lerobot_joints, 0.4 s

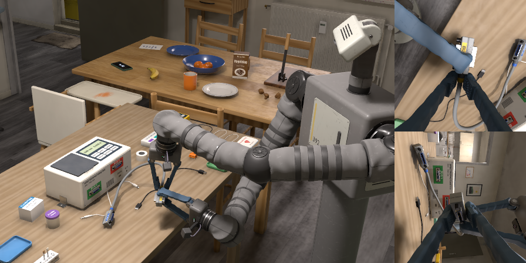R joints 21 8 -53 89 -29 -132 -151, 551 -208 914, 59 -80 12, 10 22 97, 18. L joints 80 -20 -80 47 -134 101 100, 542 -244 931, 3 -17 -99, 91 -40 9, 12. Camera 976 1157 1871, -33 -83 -45, -94 35 3
{"right_j1.pos": 21.2, "right_j2.pos": 7.6, "right_j3.pos": -52.7, "right_j4.pos": 88.5, "right_j5.pos": -29.0, "right_j6.pos": -132.2, "right_j7.pos": -151.4, "right_grip.pos": 15, "left_j1.pos": 80.5, "left_j2.pos": -19.9, "left_j3.pos": -80.1, "left_j4.pos": 46.9, "left_j5.pos": -134.2, "left_j6.pos": 101.0, "left_j7.pos": 100.1, "left_grip.pos": 9}

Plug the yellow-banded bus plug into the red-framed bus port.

{"right_j1.pos": 21.2, "right_j2.pos": 7.6, "right_j3.pos": -52.7, "right_j4.pos": 88.5, "right_j5.pos": -29.0, "right_j6.pos": -132.2, "right_j7.pos": -151.3, "right_grip.pos": 0, "left_j1.pos": 80.5, "left_j2.pos": -19.9, "left_j3.pos": -80.1, "left_j4.pos": 46.9, "left_j5.pos": -134.2, "left_j6.pos": 101.0, "left_j7.pos": 100.2, "left_grip.pos": 37}
